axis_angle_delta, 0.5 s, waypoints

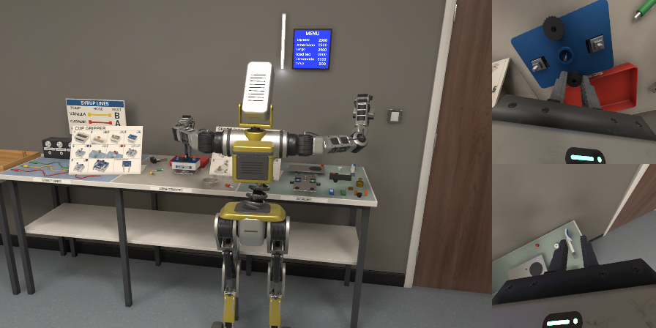R 554 -587 1184, 65 -24 -72, -34 -94 0, 24. L 570 448 963, 1 0 -100, 60 80 1, 25. Base. Camera -1668 -116 1591, 95 9 -29, 9 -100 1

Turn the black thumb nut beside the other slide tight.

right position: 0.0 -0.1 0.0; rotation: -0.08 0.07 0.99 0.8
left position: -0.1 -0.1 0.0; rotation: 0.00 0.01 -1.00 63.2; gripper: 0.0
